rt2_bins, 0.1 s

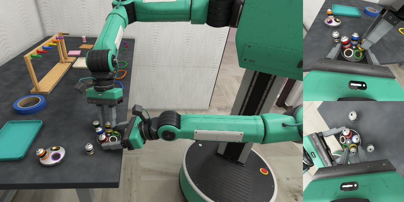R 567 -444 46, 22 21 -95, 18 -97 -17, 29. L 589 -415 16, 32 -86 -40, -94 -35 0, 79. Camera 924 -87 471, -73 -39 -56, -50 87 4

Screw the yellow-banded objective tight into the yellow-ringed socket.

0 128 128 128 128 127 127 187 128 128 128 128 128 128 93
